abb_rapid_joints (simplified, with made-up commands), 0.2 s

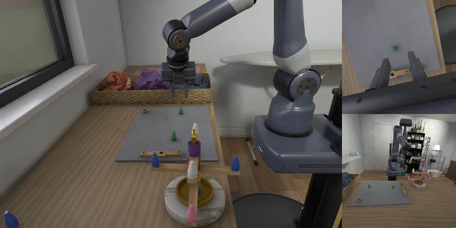R joints -10 22 94 -21 69 -72, 453 -3 220, 0 -33 -94, -100 -1 0, 36. Torso joints 479. Camera 422 775 524, 8 -89 -44, -100 -6 -5
MoveAbsJ [-10.2,21.9,93.7,-20.6,69.1,-72.0], v10, fine, tool0;
g_MoveTo 35.6;
Set_torso [478.5];

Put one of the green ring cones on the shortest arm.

MoveAbsJ [-3.2,23.1,94.9,-22.0,64.5,-77.2], v300, fine, tool0;
